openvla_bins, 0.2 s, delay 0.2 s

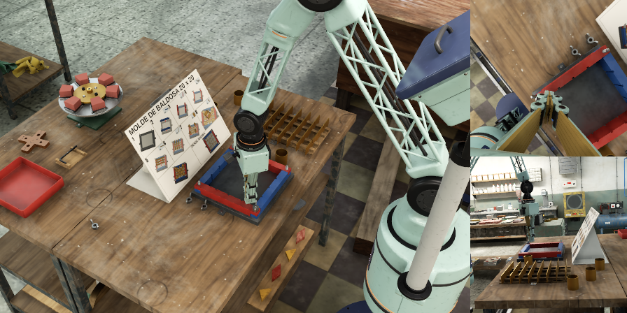R 49 134 1789, 1 74 67, -25 -65 72, 0. Base. Camera 1403, 0 -73 -68

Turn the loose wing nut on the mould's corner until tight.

140 139 116 129 112 113 0 128 128 128
